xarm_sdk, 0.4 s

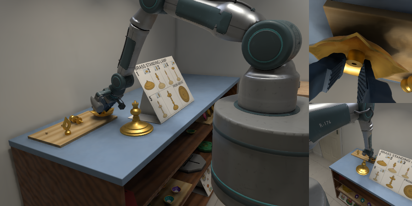R 804 25 47, 72 3 -69, -4 100 0, 23. Base. Camera -176 711 439, 64 -71 -30, -75 -66 -3
arm.set_servo_cartesian([803.9, 24.7, 47.2, 180.0, 46.1, -177.8])
arm.set_gripper_position(217)
base.move(0.0, 0.0, 0.0)

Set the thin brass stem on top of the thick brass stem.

arm.set_servo_cartesian([803.3, 24.7, 39.3, 180.2, 46.2, -177.7])
arm.set_gripper_position(0)
base.move(0.0, 0.1, 0.0)
